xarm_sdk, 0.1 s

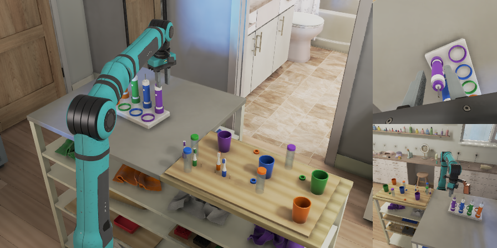R 713 141 1063, 0 0 -100, -95 32 0, 33. Base. Camera -548 -732 1856, 72 43 -55, 51 -86 -1
arm.set_servo_cartesian([713.4, 140.9, 1062.9, 179.8, -0.1, -108.5])
arm.set_gripper_position(259)
base.move(0.0, 0.0, 0.0)

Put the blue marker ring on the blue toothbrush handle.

arm.set_servo_cartesian([686.9, 73.4, 1058.8, 179.7, -0.2, -115.0])
base.move(-0.2, -0.1, 0.0)
